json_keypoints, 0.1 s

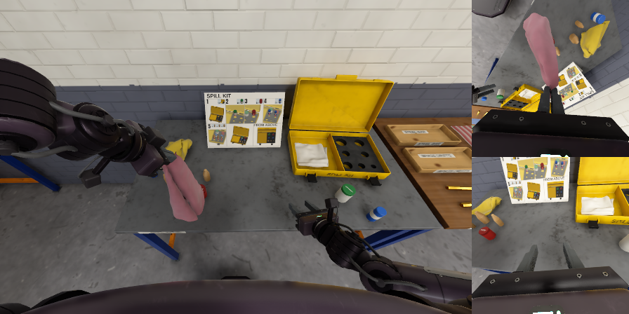R 390 -222 198, 78 18 -60, 19 -98 -6, 50. L 415 167 439, 47 -23 -85, 74 63 24, 3. Base. Head 0 52. Camera 130 0 798, 62 0 -78, 0 -100 0
{"right": {"points": [295.8, -244.0, 269.1, 383.0, -187.3, 199.7, 396.1, -256.3, 195.4]}, "left": {"points": [359.0, 194.6, 541.7, 423.8, 174.1, 442.2, 407.1, 159.8, 436.8]}, "base": [0.0, 0.0, 0.000], "head": [0.000, 0.899]}

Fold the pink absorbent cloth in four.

{"right": {"points": [295.6, -244.1, 268.9, 382.8, -187.4, 199.5, 395.9, -256.4, 195.2]}, "left": {"points": [360.1, 170.7, 548.0, 427.9, 151.7, 450.0, 411.3, 133.5, 445.3]}, "base": [0.1, -0.2, 0.000]}
